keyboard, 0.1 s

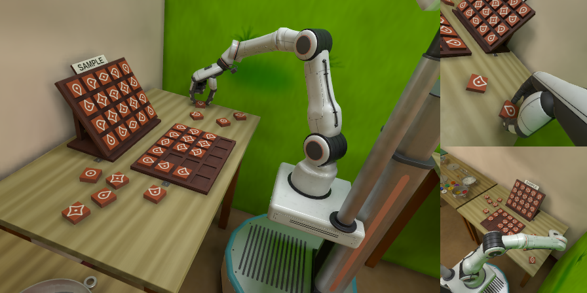R -15 573 1266, -2 100 0, -100 -2 -7, 25, tips 21 33 177, 21 98 178, 9 62 102, -14 57 91, -30 56 82. Base. Camera 602, 8 55 83, 99 -14 0

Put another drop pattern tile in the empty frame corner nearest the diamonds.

> r10 w1 x15 thumb 0 2 -1 middle 0 0 -2 ring 0 0 -2 little 0 0 -2
